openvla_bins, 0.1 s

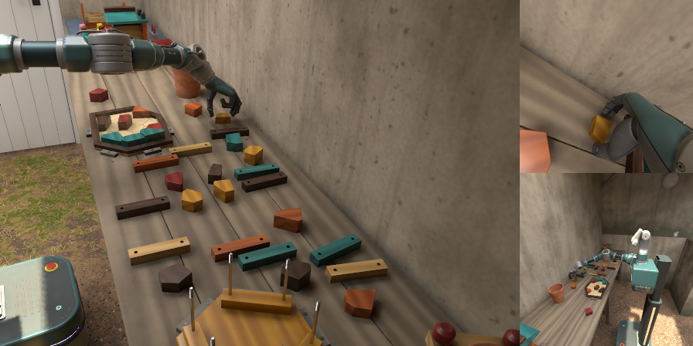R -126 -206 1445, -5 85 52, 95 -13 30, 57, tips 15 10 125, 24 81 126, 6 81 126, -10 40 66, -21 39 60. Base. Camera 625, 5 -85 -52

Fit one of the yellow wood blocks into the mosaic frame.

128 129 128 128 128 128 130 128 129 128 128 126 128 128 126 128 128 128 128 128 128 128 128 128 128
